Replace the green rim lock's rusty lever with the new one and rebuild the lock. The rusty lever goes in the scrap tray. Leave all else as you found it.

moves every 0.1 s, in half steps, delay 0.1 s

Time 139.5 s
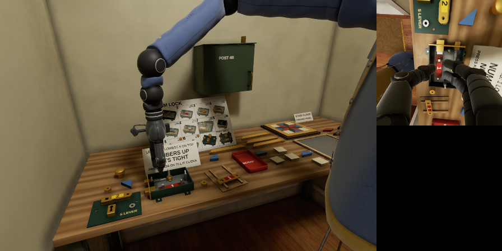C519 R471589400501600494472506596016t500480677i515518678m485519678e541441458

R533580505
R508570499
R502552496
R500534498
R502526498
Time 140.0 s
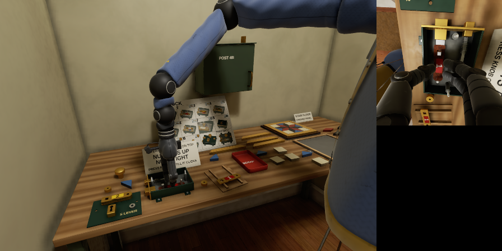C519 R478607402502600494472507596016t500480677i515518678m485519678e543454462

R502518498
hold
Rt500497501
Rt500496501
hold
Rt500495502i500501500
R502498496
R502496496t500494502
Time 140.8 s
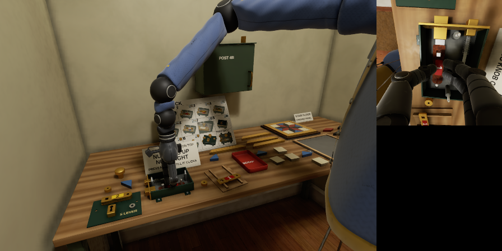C519 R478610402502600493472507596014t500482676i515518678m485519678e542456462

R502496496i500502500
Rt500494502
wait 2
Rt500504500i500496500m500494499
Rt500505500m500494500
Rt500505500i500495500
Rt500505500i500495500m500495500
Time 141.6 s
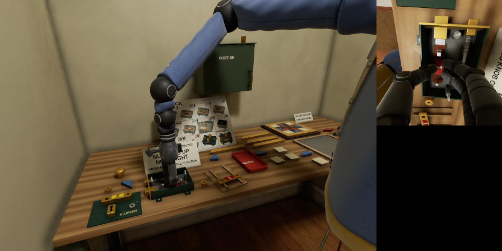C519 R478609402502600494472507596008t500484677i515515678m485515678e542456462

Rt500502500i500495500m500494500
Rt500500499i500495500m500493499
R500500496i500499500m500493499
Rt500510496i500493497m500492497
Rt500526488i500482491m500481491
Rt500539477i500471484m500470484
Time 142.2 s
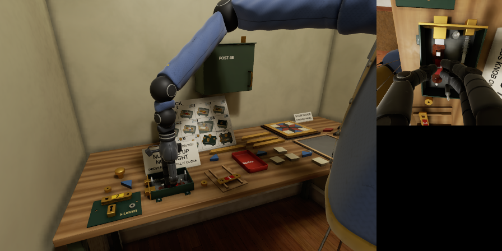C519 R478609402502600494472506596006t500484677i515512679m485512679e542456462

Rt500542473i500468482m500467481
hold
hold
R500492496e498494496
R500484496e502492500
R500478496e506488503
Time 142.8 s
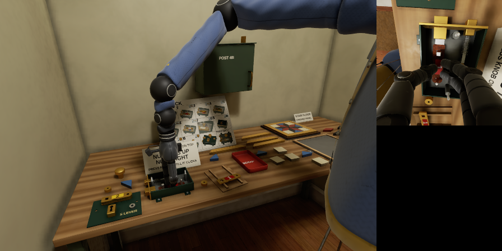C519 R478608402502600494472506596005t500485677i515512679m485512679e542455462

R502478496
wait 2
R500496496
hold
R500494496
R500484496
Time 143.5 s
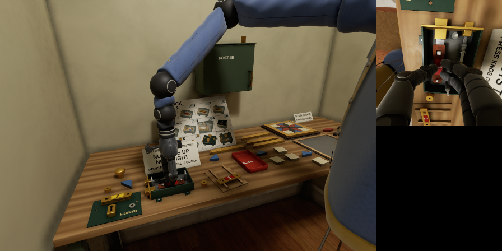C519 R478606402502600494472506596005t500485677i515513679m485513679e543452462

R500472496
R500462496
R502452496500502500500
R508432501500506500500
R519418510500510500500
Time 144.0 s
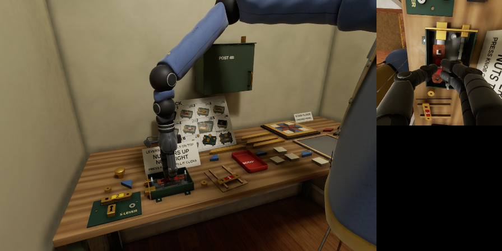C519 R478599402502600494472506596005t500485677i515512679m485513679e545448462

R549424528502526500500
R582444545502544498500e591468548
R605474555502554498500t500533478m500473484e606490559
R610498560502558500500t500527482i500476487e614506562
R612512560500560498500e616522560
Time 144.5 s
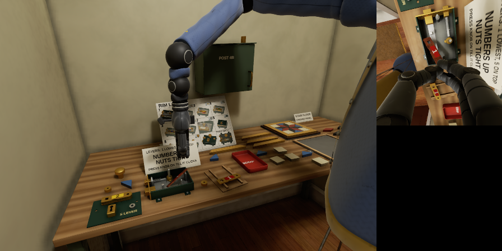C519 R494583411500600495500505600000t500498671i515504675m485504675e564437472

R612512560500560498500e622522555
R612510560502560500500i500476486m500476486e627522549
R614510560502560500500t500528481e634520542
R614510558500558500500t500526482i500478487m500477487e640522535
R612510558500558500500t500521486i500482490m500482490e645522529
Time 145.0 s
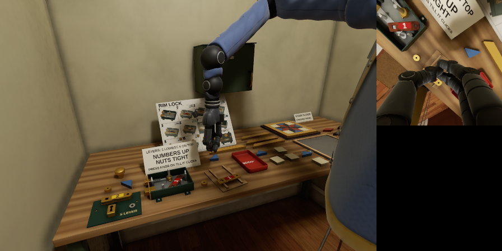C519 R523587427497600496553505585000t500498671i515504675m485504675e598442486

R612508560500558500500t500516490i500487493m500486493e652526520
R612510560500560500500t500511493i500491495m500491495e656528512
R603508555500556500500t500505497i500495498m500495498e647528503
R593508548500548498500t500500499i500499500m500499500
R572506536500538498500t500495502i500504502m500504502e612542494
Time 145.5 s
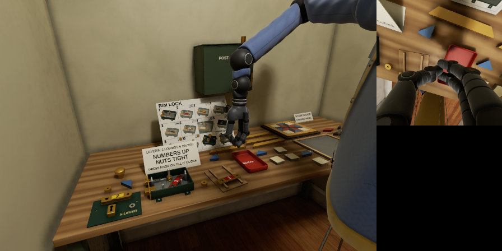C519 R552589443495600497588506546000t500497672i515505675m485505675e637448491

R546502524500526500500t500492502i500507502m500506502e590546494
R523500512t500493502i500506502m500506502e550532495
Rt500496502i500503501m500503501
R500498498502500498500t500513494i500489495m500490495
Rt500496502i500499501m500499501
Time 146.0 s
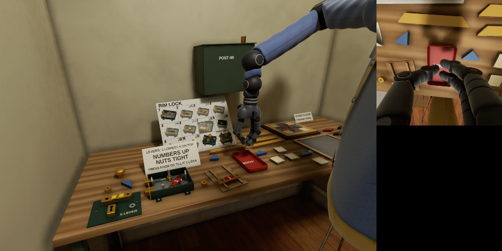C519 R563591450494600497596506528000t500489674i515511678m485511678e656456490

R500496496t500497503i500499502m500500502
R500494496t500488503i500511502m500511502
R498480496t500490501i500511500m500511500e518512498
R491462493500502500500m500509500e520514498
R468448481500508500500
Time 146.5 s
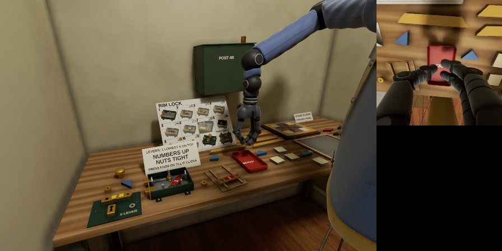C519 R563589450495600498596506527009t500483676i515515678m485515678e656456490

R441446467500514500500
R413464452500518500500t500500501i500499500
R396484443502522500500i500499500e364480510
R388496438500524500500e350484504
R388498436500526500500e353490497
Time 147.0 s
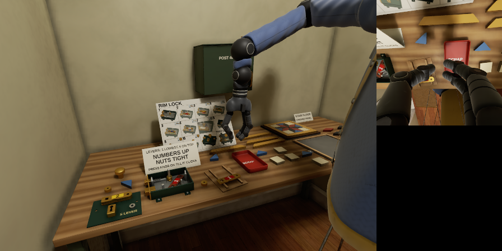C519 R547580441495600499599505515017t500479677i515518678m485519678e636451491

R390498438500526502500e360496489
R390496438500526502500e366500482
R390496438500524502500e371502476
R388496438500524502500e373506469
R388498438500524502500e378510465
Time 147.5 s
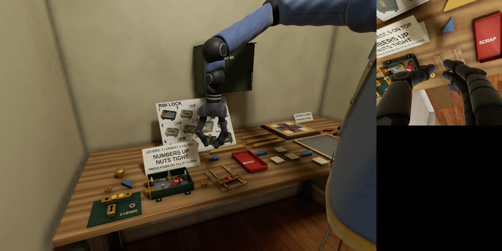C519 R517580425495600501600505491017t500480677i515518678m485519678e596449487

R390500438500526502500e384512460
R392508440500526502500e392520460
R398520443500524502500e396528455
R424550455500516502500e419544465
R451570470500510502500e444558477
